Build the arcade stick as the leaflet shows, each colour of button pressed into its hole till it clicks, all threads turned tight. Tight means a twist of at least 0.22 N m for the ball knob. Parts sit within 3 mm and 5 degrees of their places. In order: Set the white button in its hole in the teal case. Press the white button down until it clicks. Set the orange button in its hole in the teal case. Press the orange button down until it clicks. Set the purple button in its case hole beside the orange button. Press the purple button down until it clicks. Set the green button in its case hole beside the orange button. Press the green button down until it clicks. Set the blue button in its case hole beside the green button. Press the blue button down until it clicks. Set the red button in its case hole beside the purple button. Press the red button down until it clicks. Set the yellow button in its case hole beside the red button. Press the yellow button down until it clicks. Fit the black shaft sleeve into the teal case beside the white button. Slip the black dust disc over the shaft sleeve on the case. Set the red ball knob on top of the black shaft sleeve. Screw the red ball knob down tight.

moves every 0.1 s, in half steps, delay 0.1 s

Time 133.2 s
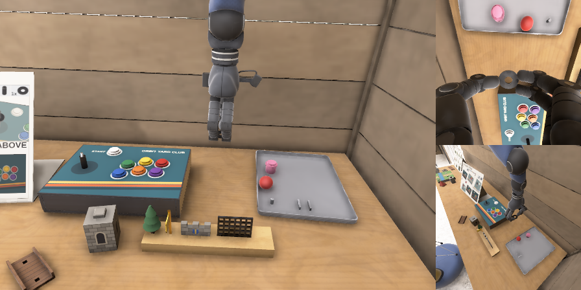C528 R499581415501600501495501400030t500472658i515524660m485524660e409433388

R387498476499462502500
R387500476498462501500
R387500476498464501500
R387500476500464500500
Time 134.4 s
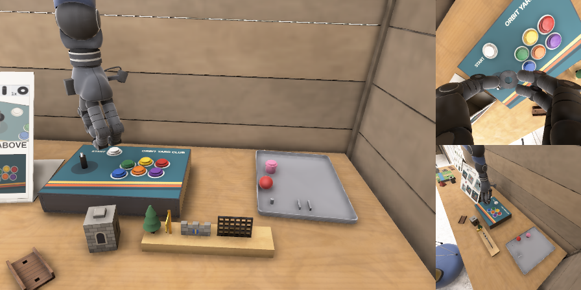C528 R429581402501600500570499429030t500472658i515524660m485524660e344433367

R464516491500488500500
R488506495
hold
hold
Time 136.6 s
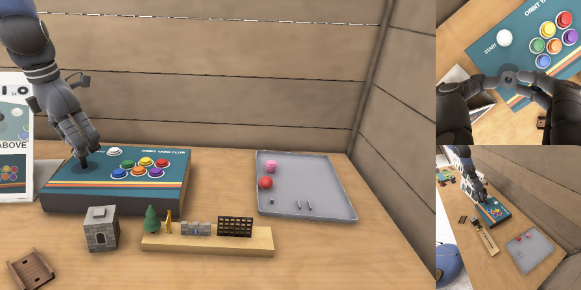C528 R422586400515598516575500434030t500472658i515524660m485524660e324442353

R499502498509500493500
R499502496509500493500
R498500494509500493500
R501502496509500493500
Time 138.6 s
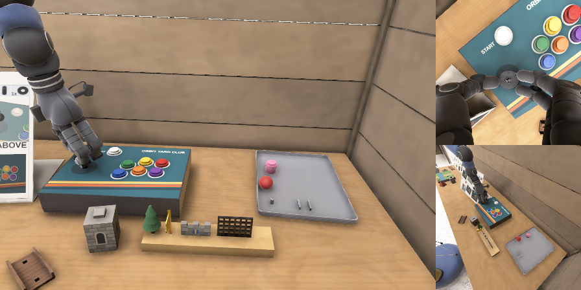C528 R422591400511599512575500434030t500472658i515524660m485525660e329444358

R499502498493500506500
R499502498495500505500
R499502498495500505500
R501502498
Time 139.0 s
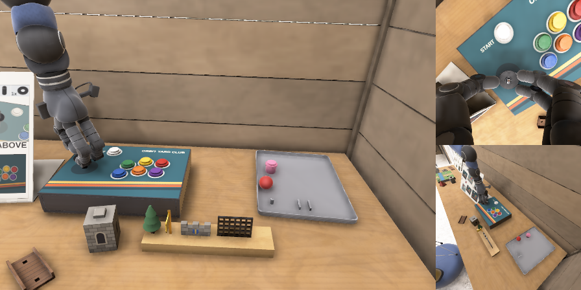C528 R422591400507600507575500434030t500472658i515524660m485525660e333443362

R499502496497500503500
R499502496497500503500
R499502498497500503500
R501502498497500503500
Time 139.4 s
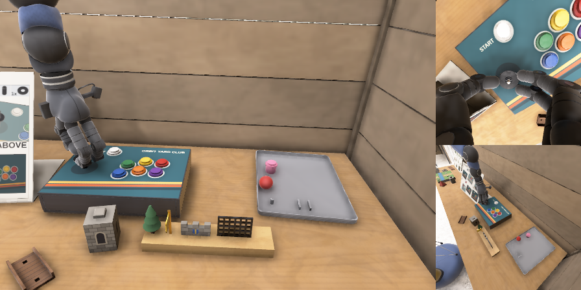C528 R422592400505600505575500434030t500472658i515524660m485525660e336443363

R499502498497500503500
R499502498497500505500
hold
hold
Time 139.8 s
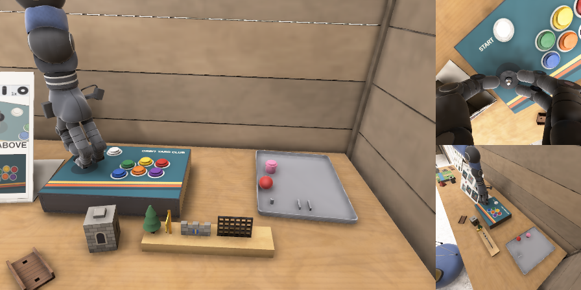C528 R422592400502600503575500434030t500472658i515524660m485525660e338442365

hold
R501504496498500501500
R501508498497500503500
R499514498497500503500
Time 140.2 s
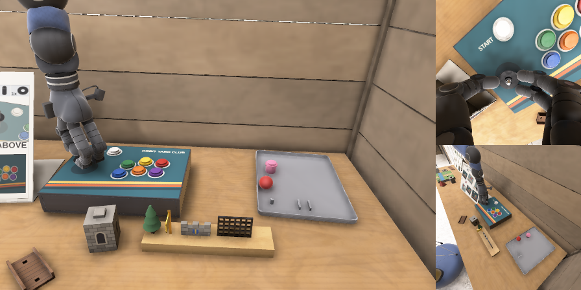C528 R422593400501600502575500434030t500472658i515524660m485525660e339443366

R499516498497500503500
R499520498e509512510
R501520498e511512509
R501514498
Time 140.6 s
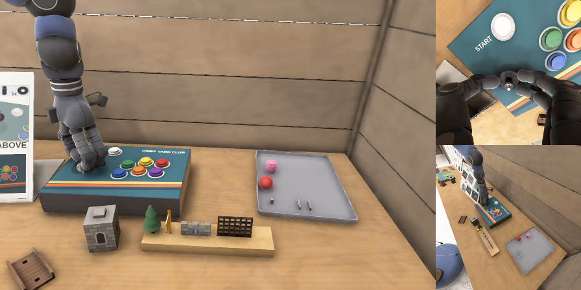C528 R422597400500600500575500434030t500472658i515524660m485525660e342445368

hold
hold
R499500496
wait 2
Rt500502499i500499500m500499500
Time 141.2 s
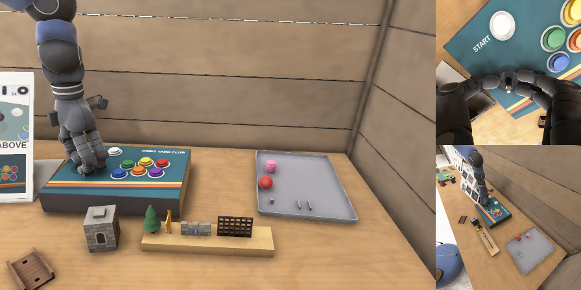C528 R422598400500600500575500434030t500472658i515524660m485525660e342445368

Rt500500501i500499500m500499500
Rt500498500i500502500m500502500
Rt500497500i500503500m500503500
Rt500494500i500507500m500507500
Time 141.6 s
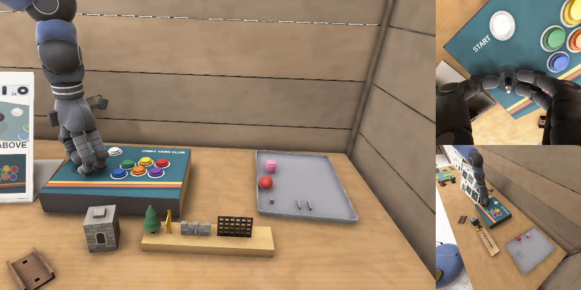C528 R422598400500600500575500434033t500471659i515526660m485526660e342445368

Rt500496500
hold
hold
Ri500501500
Ri500501500
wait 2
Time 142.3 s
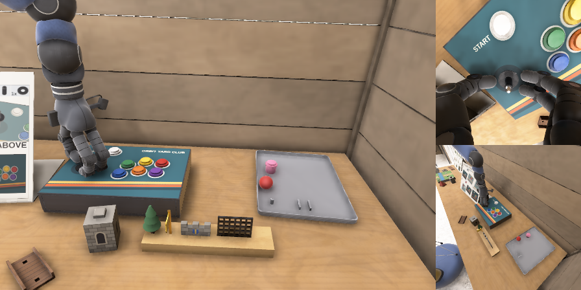C528 R422598400500600500575500434042t500467659i515532660m485531660e342445368

R499480498
R499448498
R499426496
R499422496
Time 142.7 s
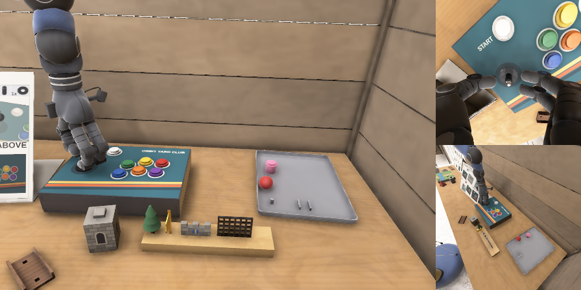C528 R422589400500600500575500434042t500467659i515532660m485531660e340439366

R499444496e499456488
R499474498e505474496
R502494499e502496501
Re501504502
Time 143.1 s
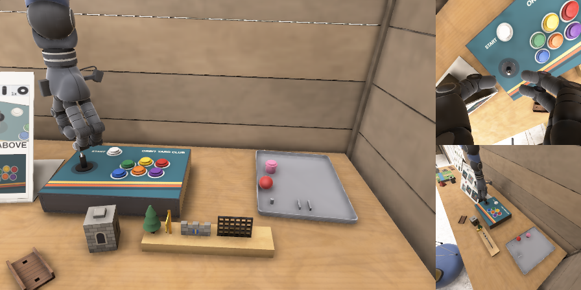C528 R422581400500600500575500434042t500467659i515532660m485531660e340433364

hold
Rt500498503i500502503m500502503
Rt500488511i500514512m500515512
Rt500467519i500536519m500536519
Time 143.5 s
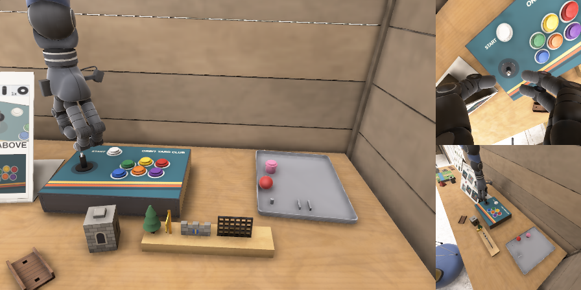C528 R422581400500600500575500434051t500463663i515537665m485536665e340433364

Rt500454515i500544515m500544515
Rt500458506i500537506m500536506
Ri500519500m500519500
Rt500489498i500512498m500512498
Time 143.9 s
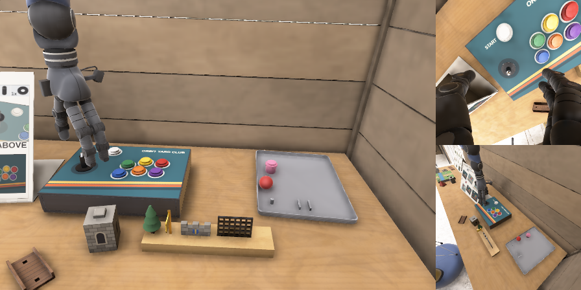C528 R422581400500600500575500434149t500412678i515584680m485584680e340433364

hold
Rt500498499
R512500497500502500500t500508500i500491500m500492500
R535500498500506500500t500512500i500488500m500489500
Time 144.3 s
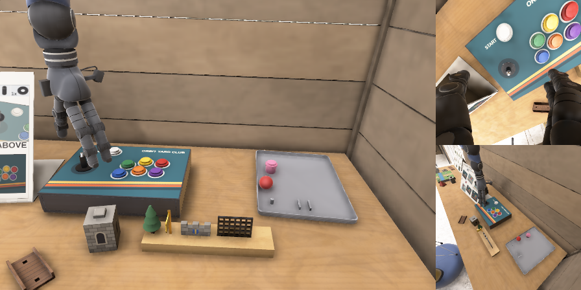C528 R423581400500600500575500434152t500411677i515588679m485587679e341433364

R556500499500510500500t500511499i500489499m500489499
R570500499500512500500t500509499i500490499m500490499
R579500498500514500500t500506500i500489500m500489500
R583500499500516500500t500506500i500488500m500488500e572502540
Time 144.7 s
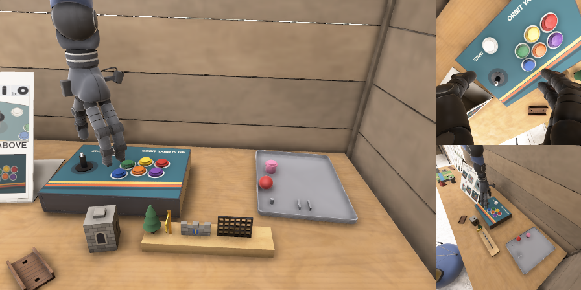C528 R437581400500600500569500428125t500425677i515572678m485572678e351434371

R583500499502516499500t500506500i500488500m500488500
R580500498502514499500t500507500i500488500m500489500
R580500498500514500500t500508500i500488500m500488500
R583498499500514500500t500508500i500488500m500488500
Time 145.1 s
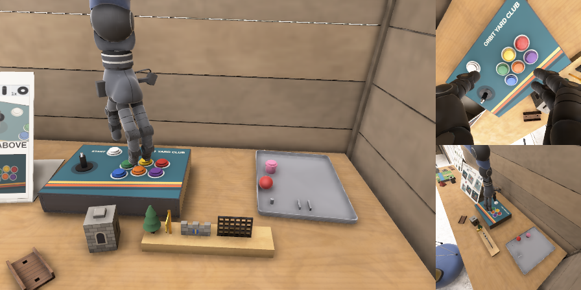C528 R454581401500600500561500420102t500433677i515557678m485557678e366435379

R585498499500516500500t500509500i500488500m500488500
R583500499500516500500t500509500i500488500m500488500
R581500500502514499500t500510500i500488500m500488500e577506524
R582500497502514499500t500510500i500488500m500488500e577504522
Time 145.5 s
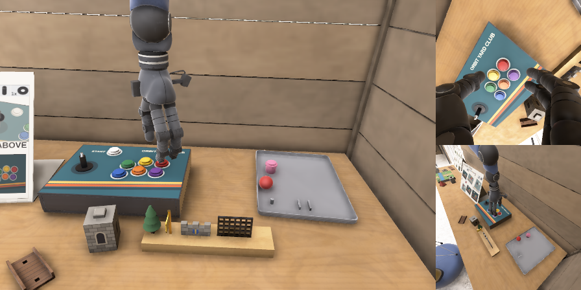C528 R472581401500600500551500414076t500444677i515542678m485543678e383436385

R583500499500514500500t500510500i500488500m500488500e576506520
R583500499499514498500t500512500i500495500m500494500e573510517
R583500499501514498500t500512500i500495500m500495500
R582498497502516499500t500512500i500496500m500496500
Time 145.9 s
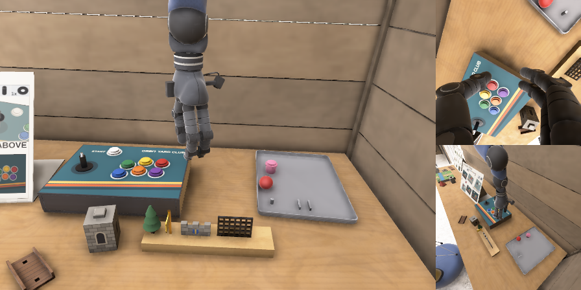C528 R490581402500600500542500409052t500458677i515532678m485532678e398437388

R582500497500516500500i500499500m500499500
R583500499500514500500t500506499i500494499m500494499
R583500499502514499500t500503500i500499500m500499500
R582500497502514499500t500506499i500496499m500496499
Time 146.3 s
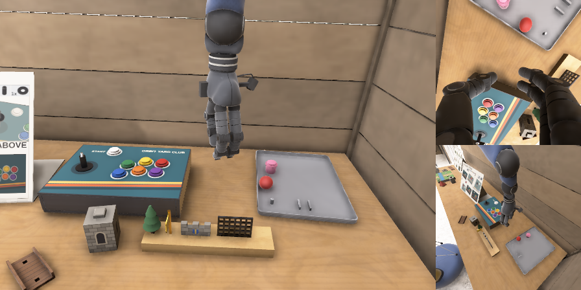C528 R508581402500600500532500405038t500467676i515528678m485528678e415439390

R580506498501514498500t500513497i500492498m500492498
R581516500499514498500t500501500i500501500m500501500
R575528500500512500500i500504501
R568540497502510499500
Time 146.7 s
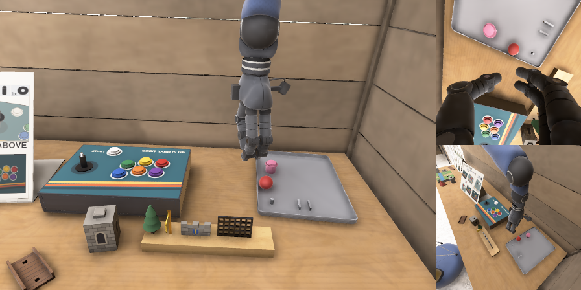C528 R525584403500600499522499402033t500471676i515527677m485527677e432443390

R553544497502508499500
R537540498
R520530498
R508514498
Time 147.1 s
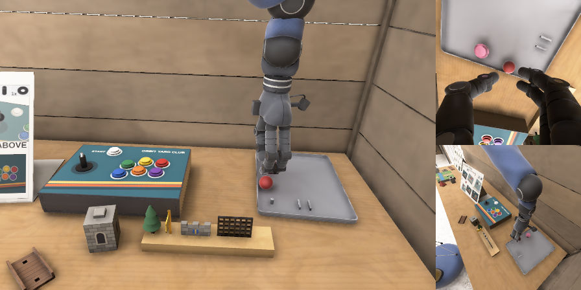C528 R534593403499600499519499402037t500469676i515529678m485528678e442449390

R501502498
hold
hold
hold
hold
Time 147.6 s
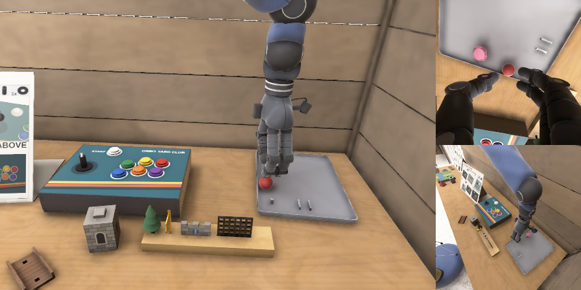C528 R534593403500600500519500402037t500469676i515529678m485528678e442449390

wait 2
R499518498e512506499
R500536500
R500540500
R501532498
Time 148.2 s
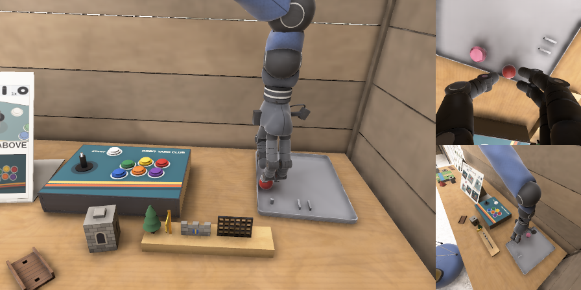C528 R534599403500600500519500402037t500469676i515529678m485529678e444452390

R499518496
hold
hold
Rt500504500i500496500m500497500
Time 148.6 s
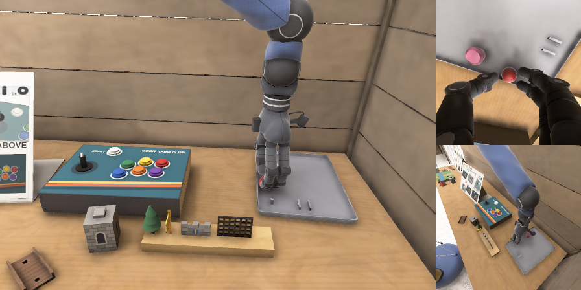C528 R534602403500600500519500402037t500469676i515529678m485529678e444453390

Rt500511500i500489500m500490500
Rt500505499i500496499m500496499
Rt500502500i500498500m500499500
Rt500504500i500496500m500496500
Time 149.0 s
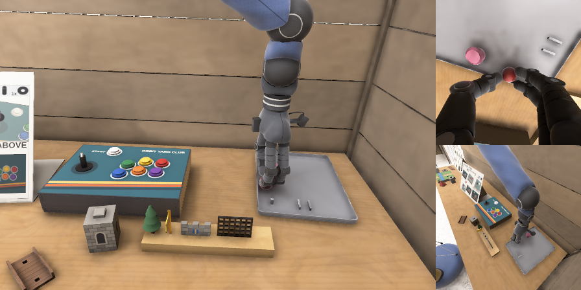C528 R534602403500600500519500402024t500476676i515523677m485523677e444453390

Rt500503501i500496501m500497501
Rt500504500i500496500m500496500
Rt500505499i500496499m500497499
R501500498t500505498m500497499
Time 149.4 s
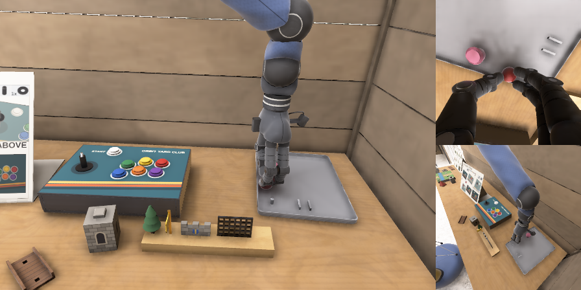C528 R534602403500600500519500402016t500480676i515519678m485519678e444453390

R505500496i500496498m500497499
R510500493t500503499i500496499m500498500
Rt500501500i500499500m500499500
Rt500498500i500502500m500501500
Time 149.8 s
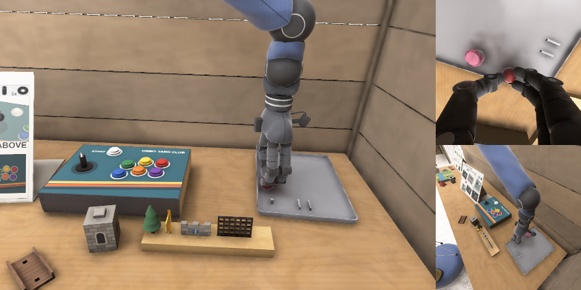C528 R535601403500600500519500402014t500481676i515518678m485518677e446454389

Rt500497500i500503500m500503500
Rt500496500i500505500m500505500
Rt500495500i500505500m500506500
Rt500492500i500507500m500507500
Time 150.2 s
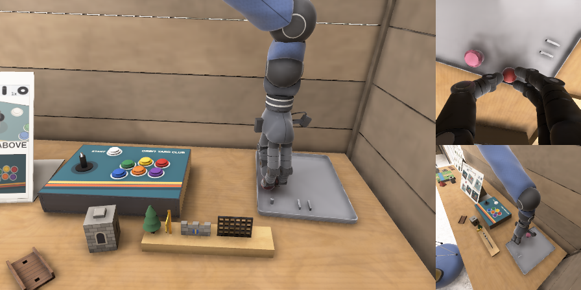C528 R535602403500600500519500402023t500477676i515523678m485522677e446454389

hold
hold
hold
Rm500501501
R499506498
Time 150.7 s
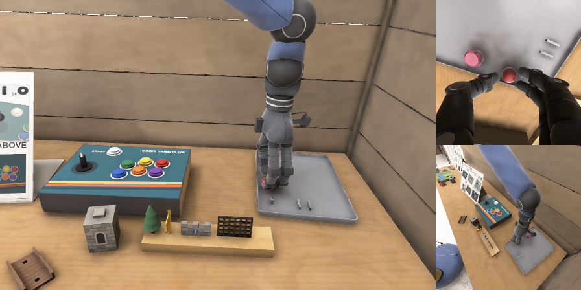C528 R535602403500600500519500402035t500471676i515528678m485528678e446454389

R499512498
R501516498
R501514496
hold
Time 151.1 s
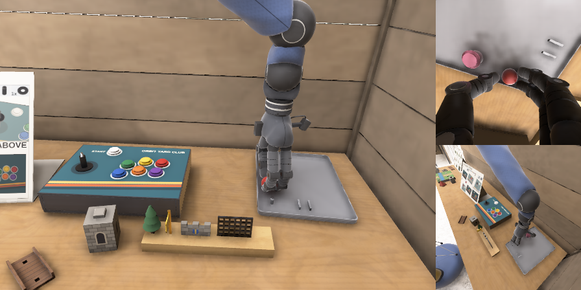C528 R535605403500600500519500402035t500471676i515528678m485528678e447455389

hold
Rt500503501i500496500m500495500
Rt500504501i500495500
Rt500504500m500494500
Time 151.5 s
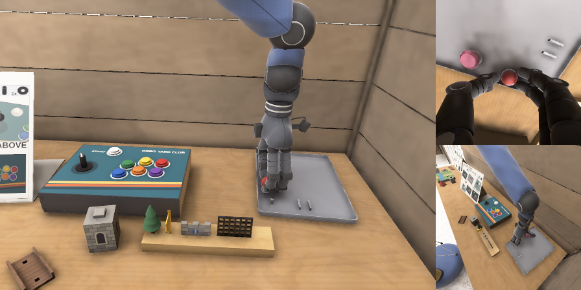C528 R535605403500600500519500402030t500473677i515525678m485525678e447455389

Rt500502500i500499500m500499500
Rt500507498i500496499m500495499
Rt500513495i500490497m500490496
Rt500518493i500486495m500486495
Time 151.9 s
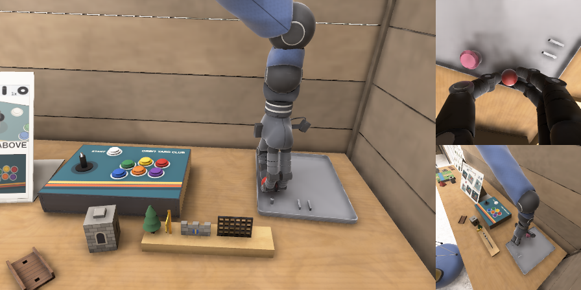C528 R535605403500600500519500402023t500477676i515523678m485522678e447455389

Rt500515494i500488496
Rt500514495
hold
Rm500488496
R499500498
hold
R499494498
R495468497
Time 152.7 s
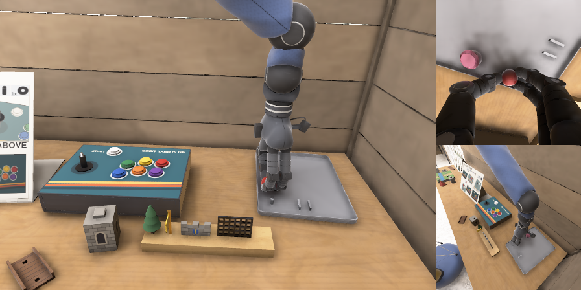C528 R535604403500600500519500402022t500477676i515522677m485522678e446455389

R487438498500496500500
R462422496500488500500
R439422497500482500500
R422428497500478500500
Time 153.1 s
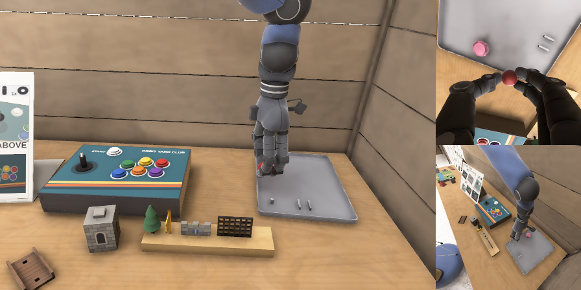C528 R528590402500600500526500403022t500477676i515522677m485522678e435447390

R416434497500474500500
R410444497500472500500e406464498
R403456496498470501500
R399470495499468502500
